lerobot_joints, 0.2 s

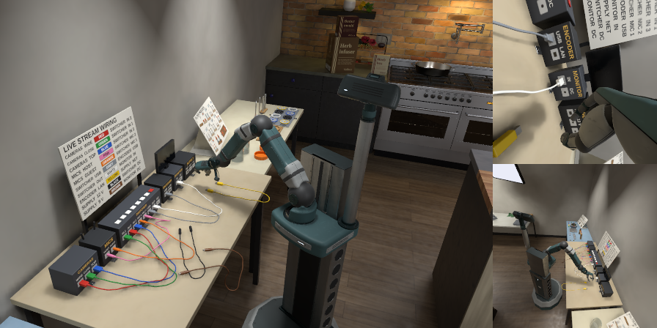R joints 85 40 103 -20 -43, 104 -665 947, -37 -46 -81, 61 -78 17, 16, tips 15 25 124, 15 68 125, 6 43 74. Torso joints 647. Base. Camera 1190 909 2043, -59 -66 -48, -76 65 3
{"j1.pos": 85.2, "j2.pos": 40.1, "j3.pos": 103.2, "j4.pos": -20.4, "j5.pos": -42.6, "grip.pos": 16, "thumb_x.pos": 15.4, "thumb_y.pos": 25.2, "thumb_z.pos": 124.0, "index_x.pos": 15.4, "index_y.pos": 68.3, "index_z.pos": 125.1, "middle_x.pos": 6.0, "middle_y.pos": 43.4, "middle_z.pos": 73.8, "t1.pos": 647.2, "forward.pos": 0.0, "left.pos": 0.0, "turn_left.pos": 0.0}

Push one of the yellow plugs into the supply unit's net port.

{"j1.pos": 88.5, "j2.pos": 37.6, "j3.pos": 108.2, "j4.pos": -24.5, "j5.pos": -21.7, "grip.pos": 18, "thumb_x.pos": 15.3, "thumb_y.pos": 23.9, "thumb_z.pos": 123.9, "index_x.pos": 15.5, "index_y.pos": 69.6, "index_z.pos": 124.9, "middle_x.pos": 6.4, "middle_y.pos": 43.5, "middle_z.pos": 74.8, "t1.pos": 647.2, "forward.pos": 0.0, "left.pos": 0.0, "turn_left.pos": 0.0}
